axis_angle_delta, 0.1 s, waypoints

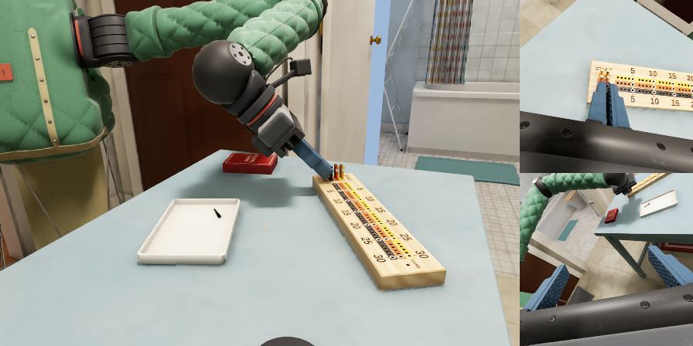R 647 -86 1058, -4 92 -39, 93 -11 -36, 110. L 802 510 840, 24 65 -72, 94 -35 0, 4. Camera 1279 231 1038, -88 32 -35, 35 93 -3

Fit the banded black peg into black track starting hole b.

right position: 0.0 0.1 0.0; rotation: 0.74 -0.67 0.06 0.1
left position: 0.0 0.0 -0.1; rotation: -0.75 -0.32 -0.58 0.1; gripper: 1.9
